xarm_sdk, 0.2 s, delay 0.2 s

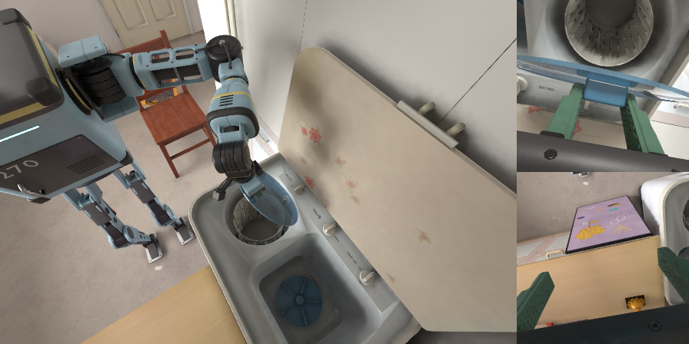R 301 1 1406, 0 0 -100, 0 100 0, 110. L 432 482 1000, 0 24 -97, -100 -1 0, 40. Camera 723 335 1638, -45 25 -86, 52 85 -2
right.set_servo_cartesian([300.7, 1.3, 1406.0, -180.0, -0.1, 180.0])
right.set_gripper_position(850)
left.set_servo_cartesian([432.0, 481.8, 999.6, -179.8, 13.7, -89.6])
left.set_gripper_position(308)

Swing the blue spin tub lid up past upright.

right.set_servo_cartesian([299.0, 0.6, 1406.4, -180.0, 0.0, 180.0])
left.set_servo_cartesian([428.7, 567.5, 1045.6, -179.4, 11.0, -89.1])
left.set_gripper_position(271)
